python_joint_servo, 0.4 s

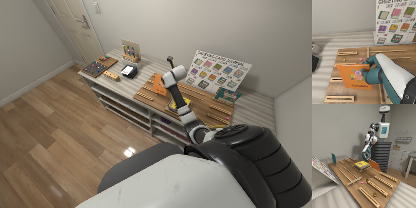R joints 18 17 99 5 -83 90, 553 -349 191, 47 42 -77, 29 -90 -32, 0, tips 19 56 116, 24 68 126, 6 68 126, -10 40 66, -21 39 60. Torso joints 441. Base. Head -25 55. Camera 58 -35 733, 52 -24 -82, -42 -91 0
arm.servo_j([0.316, 0.305, 1.732, 0.086, -1.446, 1.566])
arm.gripper.move(0.000)
arm.move_thumb(0.019, 0.056, 0.116)
arm.move_index(0.024, 0.068, 0.126)
arm.move_middle(0.006, 0.068, 0.126)
arm.move_ring(-0.010, 0.040, 0.066)
arm.move_little(-0.021, 0.039, 0.060)
torso.move(0.441)
base.move(0.000, 0.000, 0.000)
head.move(-0.438, 0.960)

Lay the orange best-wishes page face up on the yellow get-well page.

arm.servo_j([0.282, 0.764, 1.655, 0.931, -1.652, 1.705])
arm.move_thumb(0.020, 0.065, 0.110)
arm.move_index(0.023, 0.063, 0.125)
arm.move_middle(0.006, 0.064, 0.125)
arm.move_ring(-0.010, 0.041, 0.066)
arm.move_little(-0.021, 0.039, 0.059)
